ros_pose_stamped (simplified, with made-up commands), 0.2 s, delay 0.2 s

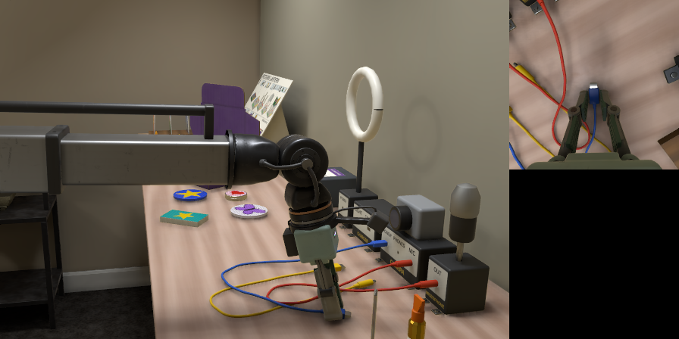R 938 -79 18, 23 -10 -97, -42 -91 0, 20. Base. Camera 656 -770 408, 22 95 -24, 98 -22 1
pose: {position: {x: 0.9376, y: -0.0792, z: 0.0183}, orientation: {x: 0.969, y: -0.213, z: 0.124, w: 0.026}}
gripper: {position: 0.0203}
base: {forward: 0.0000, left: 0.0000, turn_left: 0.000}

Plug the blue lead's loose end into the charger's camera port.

pose: {position: {x: 0.9389, y: -0.0774, z: 0.0252}, orientation: {x: 0.969, y: -0.213, z: 0.124, w: 0.026}}
gripper: {position: 0.0000}
base: {forward: 0.0002, left: 0.0000, turn_left: 0.000}
